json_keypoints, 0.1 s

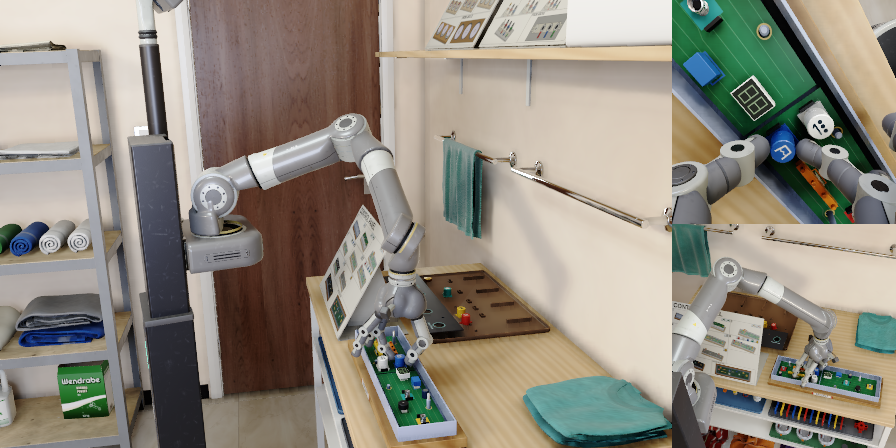R 377 -467 66, -3 3 -100, -64 76 4, 23, tips 0 -25 175, 30 96 176, 0 21 177, -30 95 177. Base. Camera -190 -1717 738, 31 92 -26, 94 -33 -4
{"arm": {"points": [380.0, -471.0, 186.3, 390.5, -483.8, 65.4, 362.6, -450.7, 67.3], "thumb": [0.0, -25.5, 175.5], "index": [30.3, 95.8, 175.8], "middle": [0.0, 21.2, 177.1], "ring": [-30.3, 94.5, 176.5]}, "base": [0.0, 0.0, 0.000]}

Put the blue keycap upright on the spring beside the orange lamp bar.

{"arm": {"points": [380.1, -471.1, 193.6, 391.1, -484.5, 72.8, 362.2, -450.2, 74.7], "thumb": [0.0, -25.3, 175.3], "index": [30.3, 105.3, 170.8], "middle": [0.0, 21.8, 177.1], "ring": [-30.3, 104.5, 171.0]}}
